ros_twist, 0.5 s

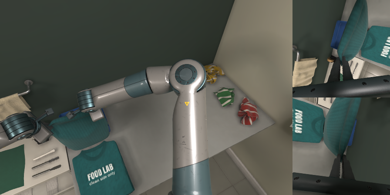R 686 -136 415, 50 0 -87, 87 3 50, 7. L 687 91 414, 50 0 -87, -78 -42 -45, 8. Base. Camera 141 -182 1119, 56 -23 -79, -42 -91 -4

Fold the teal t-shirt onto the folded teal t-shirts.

right_twist: {linear: {x: -0.064, y: 0.001, z: -0.090}, angular: {x: 0.00, y: 0.01, z: 0.00}}
right_gripper: {position: 0.007}
left_twist: {linear: {x: -0.065, y: 0.000, z: -0.091}, angular: {x: 0.05, y: 0.02, z: -0.08}}
left_gripper: {position: 0.007}
cmd_vel: {linear: {x: 0.000, y: 0.000}, angular: {z: 0.000}}
